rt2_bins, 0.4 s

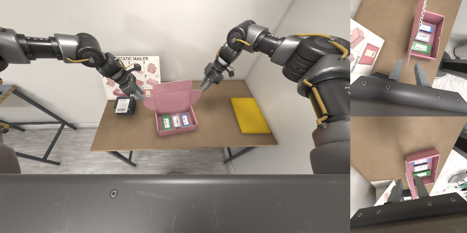R 620 -157 228, -8 41 -91, -98 -19 1, 33. L 558 179 229, 8 -41 -91, -98 -19 0, 33. Base. Head 0 57. Camera 120 0 699, 54 0 -84, 0 -100 0

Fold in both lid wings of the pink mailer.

0 128 131 120 128 127 128 185 129 124 119 128 127 128 185 128 128 128 128 128
